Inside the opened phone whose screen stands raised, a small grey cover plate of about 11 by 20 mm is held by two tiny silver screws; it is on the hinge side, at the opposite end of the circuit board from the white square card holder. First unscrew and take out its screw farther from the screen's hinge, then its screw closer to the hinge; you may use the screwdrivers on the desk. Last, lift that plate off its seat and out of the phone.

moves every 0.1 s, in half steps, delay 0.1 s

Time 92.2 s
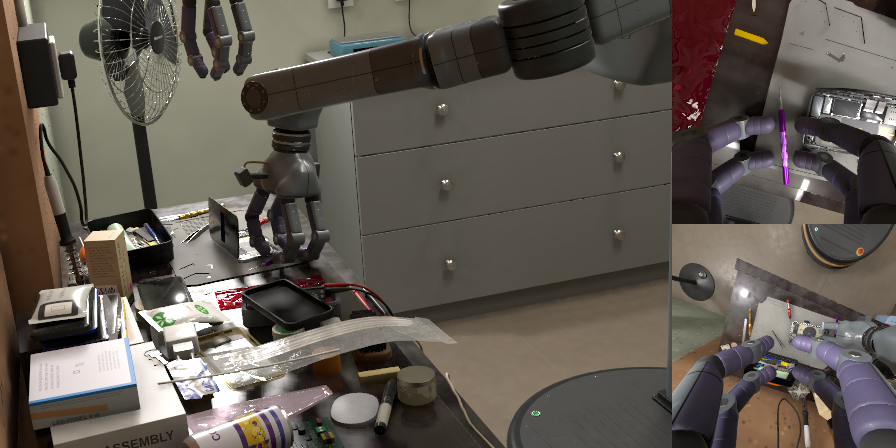C519 R441572679500600500563500422022t522479676i522521676m478520676r478480676e512529758 L462643635484598493444497583021t522520656i522480656m478480655r478520656e557553580

hold
Lm500499502
hold
hold
Lt500495500i500505500m500504501r500495500
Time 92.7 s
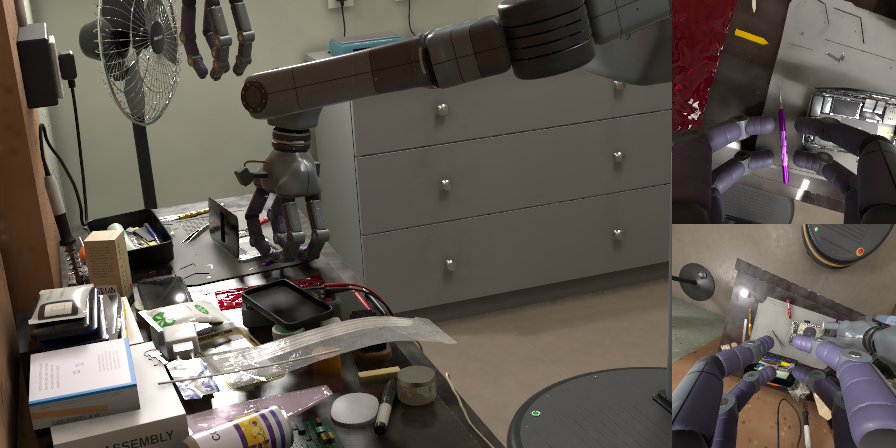C519 R441572679500600500563500422022t522479676i522521676m478520676r478480676e512529758 L462643635484598493444497583021t522520656i522480656m478480656r478520656e557553580

Lm500505500
Li500505500r500495500
Lt500497500i500505500m500505500r500495500
Lt500497500i500505500m500504500r500495500
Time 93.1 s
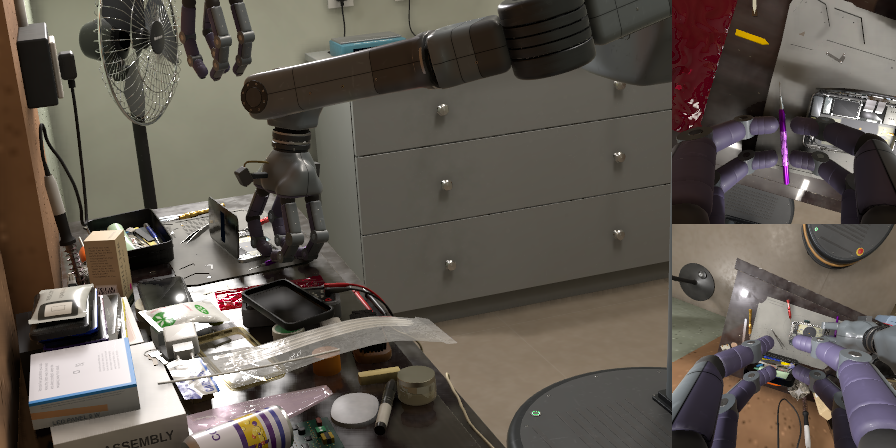C519 R441572679500600500563500422022t522479676i522521676m478520676r478480676e512529758 L462643635484598493444497583010t522515656i522485656m478485655r478515656e557553580

Lt500497500i500505500m500504501r500495500
Lt500496500i500505500m500504501r500495500
Lt500496500i500505500m500504501r500495500
Lt500496500i500505500m500499500r500501500
